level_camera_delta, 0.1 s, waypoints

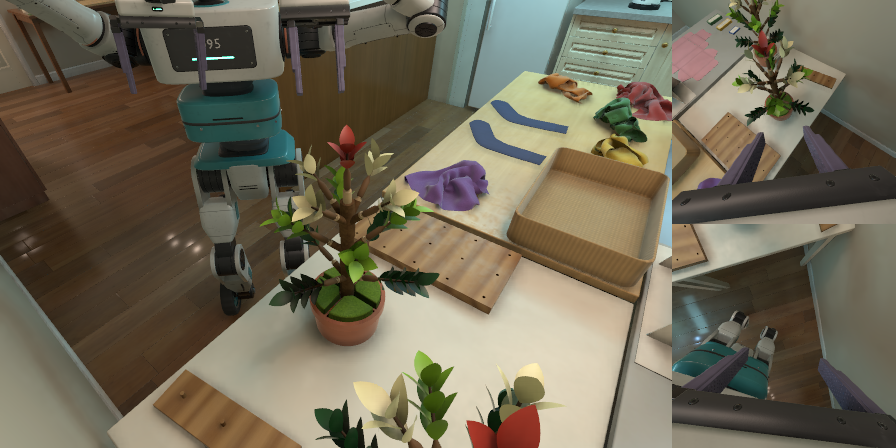R -364 266 784, -18 98 7, -88 -12 -46, 128. L -36 253 712, 5 86 -51, -99 0 -10, 70. Base. Camera 694, -1 65 76, 100 2 0

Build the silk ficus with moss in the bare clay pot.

R500500499499500499500 L499501502501500500500 B500500500
